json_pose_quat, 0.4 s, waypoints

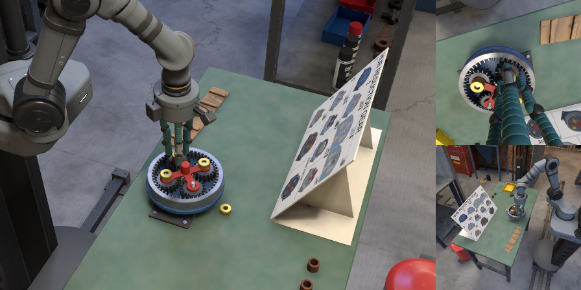R 441 44 92, 0 0 -100, -45 89 0, 32. Base. Camera 858 -919 1135, -22 68 -70, 94 34 3
{"arm": {"position": [0.441, 0.044, 0.092], "rotation": [0.001, -0.234, 0.972, 0.000], "gripper": 0.032}, "base": [0.000, 0.000, 0.000]}

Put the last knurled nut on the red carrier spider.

{"arm": {"position": [0.441, 0.044, 0.109], "rotation": [0.001, -0.232, 0.973, 0.000], "gripper": 0.034}, "base": [0.000, 0.001, 0.000]}
